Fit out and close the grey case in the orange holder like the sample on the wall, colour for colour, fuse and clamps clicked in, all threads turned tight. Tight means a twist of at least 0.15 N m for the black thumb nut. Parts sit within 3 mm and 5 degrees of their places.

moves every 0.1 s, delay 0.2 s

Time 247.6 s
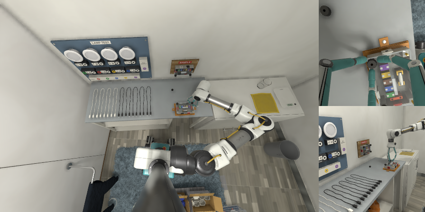C570 R576747348500600500444500417025t500481699i517509700m484509700e634656273

R499500499500423500500
R499500499500426500500
R499501498500447500500
R499501498500470500500
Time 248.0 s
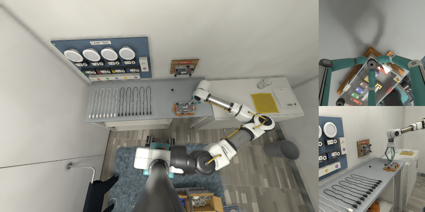C570 R576747348499600500527500404025t500481699i517509700m484509700e634655274

hold
hold
hold
hold
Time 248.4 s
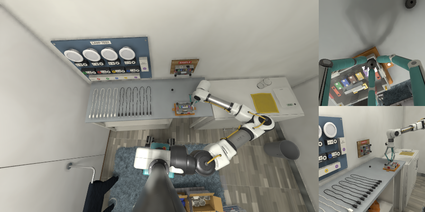C570 R576747348499600500560500420025t500481699i517509700m484509700e634655274

R500500499500502499500t500504500i496498500m505497500
R500500499500503499500
R499500499500508500500t500504500i496498500m505497500
R499501498501515500500t500501500i499499500m502499499
R499501498501533500500t500508497i489493496m512493495e492501514
